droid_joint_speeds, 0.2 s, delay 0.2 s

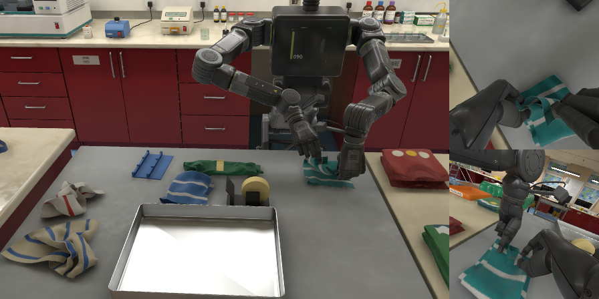R joints 84 32 -108 110 11 -53 115, 518 -9 864, 25 39 -89, 96 5 29, 0, tips 16 38 124, 16 54 124, 7 45 63, -10 43 56, -22 42 51. L joints 68 5 -56 51 51 -97 36, 546 58 832, -62 0 -79, -79 0 62, 0, tips 16 -39 124, 17 -53 124, 7 -45 62, -10 -43 56, -22 -42 51. Torso joints 277. Base. Camera 1579 -262 1520, -86 -4 -51, -5 100 0

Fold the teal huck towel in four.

[0.08, 0.09, -0.03, -0.21, 0.55, 0.49, 0.00, 1.00, 0.002, 0.005, 0.000, 0.003, -0.005, -0.001, 0.000, 0.000, 0.000, 0.000, 0.000, 0.000, 0.000, 0.000, 0.000, -0.01, 0.00, 0.00, -0.01, 0.00, 0.01, 0.00, 1.00, 0.000, 0.000, 0.000, 0.000, 0.000, 0.000, 0.000, 0.000, 0.000, 0.000, 0.000, 0.000, 0.000, 0.000, 0.000, 0.003, 0.000, 0.000, 0.00]
